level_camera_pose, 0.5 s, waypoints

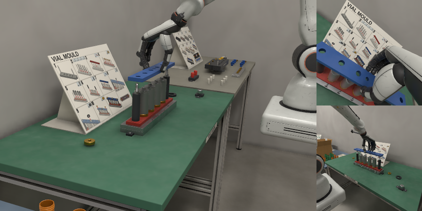R -1 265 1361, 0 100 0, -94 0 35, 50, tips 21 32 176, 30 102 178, 6 103 178, -18 115 173, -39 118 155. Base. Camera 480, 2 30 95, 100 -5 0
R500566590500600500406500535050t500500500i500500500m500500500r500500500l500500500 B500500500

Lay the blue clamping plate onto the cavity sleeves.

R500568590500600500407500536035t503539488i498478494m500486496
